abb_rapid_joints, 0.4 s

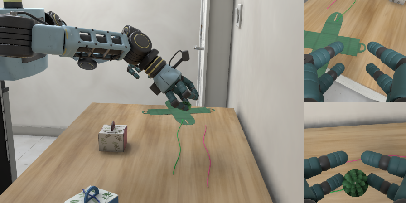R joints 97 49 -104 89 -126 50 -30, 687 -265 973, 74 -4 -67, -5 -100 0, 14, tips 19 -16 107, 19 15 107, -19 23 109, -19 -23 109. L joints 25 48 -18 118 -96 68 -117, 491 125 981, 35 -74 -57, -90 -43 0, 32, tips 19 24 131, 19 -24 131, -19 -24 131, -19 25 131. Torso joints 654. Base. Camera 675 -1168 1237, -11 96 -27, 99 12 1
T_ROB_R: MoveAbsJ [97.4,49.2,-103.8,89.4,-125.7,50.3,-30.2], vmax, fine, tool0;
T_ROB_R: g_MoveTo 14.3;
T_ROB_R: Set_thumb [18.6,-16.0,107.2];
T_ROB_R: Set_index [18.6,14.5,107.0];
T_ROB_R: Set_middle [-18.6,22.8,109.2];
T_ROB_R: Set_ring [-18.6,-22.6,109.4];
T_ROB_L: MoveAbsJ [24.7,47.7,-17.6,118.1,-95.5,67.6,-117.1], vmax, fine, tool0;
T_ROB_L: g_MoveTo 32.0;
T_ROB_L: Set_thumb [18.7,24.3,131.1];
T_ROB_L: Set_index [18.6,-23.9,131.0];
T_ROB_L: Set_middle [-18.6,-24.5,130.9];
T_ROB_L: Set_ring [-18.6,24.7,130.7];
Set_torso [654.2];
Set_base [0.0,0.0,0.0];

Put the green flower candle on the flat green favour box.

T_ROB_R: MoveAbsJ [97.4,49.1,-103.8,89.2,-125.6,50.2,-30.3], vmax, fine, tool0;
T_ROB_R: g_MoveTo 14.2;
T_ROB_R: Set_thumb [18.6,-16.6,107.2];
T_ROB_R: Set_index [18.6,14.4,107.1];
T_ROB_R: Set_middle [-18.6,16.6,105.7];
T_ROB_R: Set_ring [-18.6,-17.2,105.8];
T_ROB_L: MoveAbsJ [24.8,47.6,-17.7,118.1,-95.6,67.6,-117.1], vmax, fine, tool0;
T_ROB_L: g_MoveTo 31.9;
T_ROB_L: Set_index [18.6,-24.0,131.0];
T_ROB_L: Set_middle [-18.6,-24.4,131.0];
T_ROB_L: Set_ring [-18.6,24.5,130.8];
Set_base [-1.0,8.8,0.0];
